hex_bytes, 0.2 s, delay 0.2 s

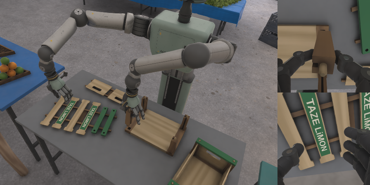R -409 886 855, 18 98 -5, 90 -18 -39, 64, tips 0 -42 145, 23 40 147, 0 40 147, -23 40 147. L -1 859 727, -4 100 -2, -83 -2 56, 22, tips 0 21 144, 23 -78 145, 0 -19 145, -23 -78 145. Base. Camera 1827, 4 69 72, 100 -6 0

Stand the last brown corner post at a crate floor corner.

8196C489889B80B77B7C48008008008008008008008008008008008007F68018048067F97E1F15800800800800800800800800800800800800800800800
